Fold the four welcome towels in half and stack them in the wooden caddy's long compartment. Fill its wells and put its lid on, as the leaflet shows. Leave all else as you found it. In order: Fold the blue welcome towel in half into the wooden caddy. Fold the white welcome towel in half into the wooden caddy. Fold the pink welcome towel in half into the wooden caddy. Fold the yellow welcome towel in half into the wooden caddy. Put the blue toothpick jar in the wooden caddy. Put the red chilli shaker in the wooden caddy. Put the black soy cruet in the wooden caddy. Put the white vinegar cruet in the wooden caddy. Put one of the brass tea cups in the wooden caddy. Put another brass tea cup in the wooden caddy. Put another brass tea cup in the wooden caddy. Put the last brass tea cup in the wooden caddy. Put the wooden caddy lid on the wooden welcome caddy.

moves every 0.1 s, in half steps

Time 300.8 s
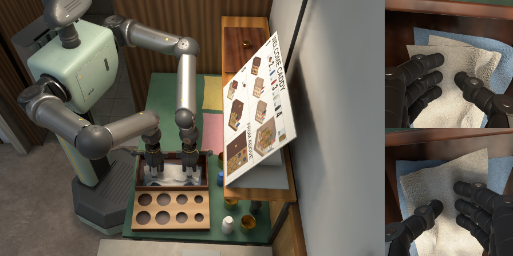C552 R455808428500599489499511599013t500484645i523515646m500515646r477515646e423693386 L493808430500599489501489401013t500516645i523485647m500485646r477485647e488705505

hold
hold
L499500503
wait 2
R501500502
R500502500 L498500501
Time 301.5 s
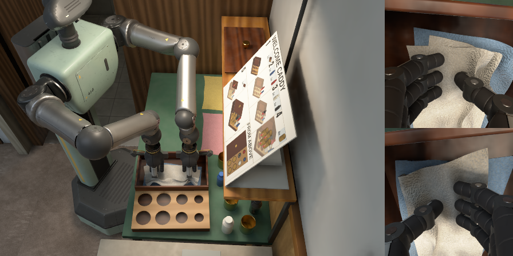C552 R455809428500599489499511599013t500484645i523515646m500515646r477515646e423694386 L493808430500599489501489401013t500516645i523486647m500485646r477485647e488705505

R498502501 L498502501
R498502501
hold
R498502501
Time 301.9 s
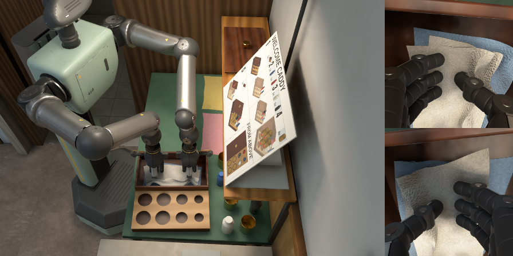C552 R455809428500599489499511599013t500484645i523514646m500514646r477515646e423694386 L493808430500599489501489401013t500516645i523486646m500485646r477485647e488705505

R498502501
R500502500 Li500499500
R500502500r500500501
Rm500500501
Ri500501501
hold
R498502501t500498500i500503501m500503501r500502501 Lt500502500i500498501m500499501r500499500
Rt500495500i500507501m500507501r500506501 Lt500506500i500493501m500495501r500494500
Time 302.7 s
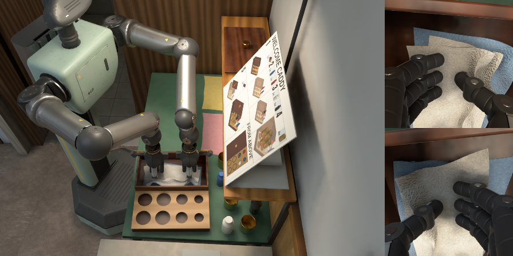C552 R455809428500599489499511599013t500483645i523514646m500514647r477515647e423694386 L493808430500599489501489401014t500516645i523485646m500485647r477485647e488705505

Rt500491500i500512501m500512500r500511500 Lt500509500i500489501m500490501r500490500
R498500501t500489500i500517500m500517500r500516500 Lt500511500i500484500m500485500r500485500
Rt500488500i500521500m500521500r500520500 L499502503t500512500i500480500m500481500r500482500
Rt500487500i500523499m500522499r500522499 Lt500514500i500478499m500478499r500479499
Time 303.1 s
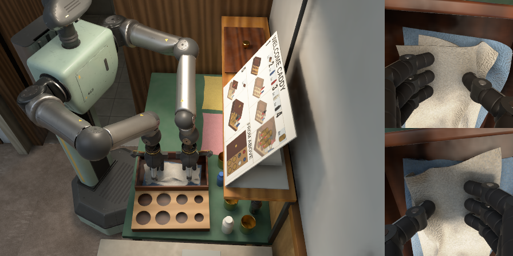C552 R455809428500599489499511599039t500473645i523529646m500529646r477529646e423694386 L493808429500599489501489401037t500527645i523472646m500472646r477471646e488705505

Rt500487500i500524499m500523498r500523498 Lt500516499i500476498m500477498r500478498
Rt500489500i500521498m500520498r500520498 L500502504t500516499i500479498m500479498r500480498
Rm500515499r500515499 Lt500508500i500484499m500484499
R500502504i500510500r500509500 Lt500503500i500491500r500492500
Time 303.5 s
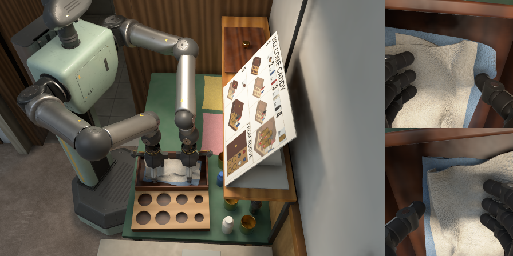C552 R455809428500599489500511599069t500461645i523549644m500548644r477547644e423694385 L493808429500599489501489401072t500541645i523451644m500452645r477451644e488705505

Ri500504501m500504501r500505501 Lt500494500i500502502m500502502r500502502
Ri500499501m500500501r500501501 L500502506t500486499i500511502m500511502r500511502
R500502504i500496502m500497502r500499502 Lt500499500i500504502m500504502r500504502
R500502504i500494502m500496502r500497502 Lt500503500i500506501m500505501r500506501
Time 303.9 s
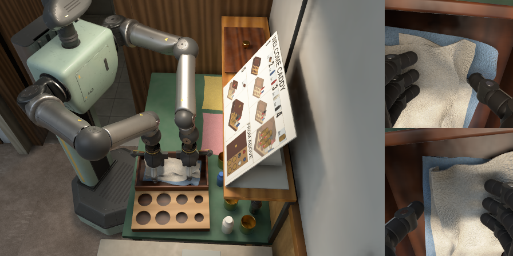C552 R455809428500599489499511599069t500460645i523548646m500547646r477546645e423694385 L493808430500599490501490401060t500534645i523455646m500456646r477456646e488705505

Ri500493502m500495502r500497502 L498502501i500506501m500505501r500505501
Ri500493501m500494501r500496502 L498502501m500505500
R498502501i500492500m500494500r500496501
Ri500493500m500494500r500495501 Lt500492499i500502500
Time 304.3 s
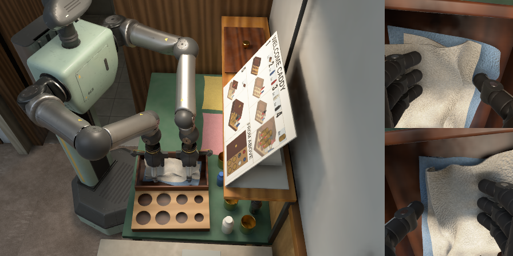C552 R455808429500599490499510599063t500460645i523541647m500541647r477542647e423694385 L493808430500599490501490401061t500539645i523460647m500460646r477460647e488705505

Ri500494500r500495501 Lt500485498i500505500m500505500r500505500
Ri500495500r500496500 L500500500r500505499
Rr500497500 Lt500492499
Lt500496500i500504500m500504500r500505500
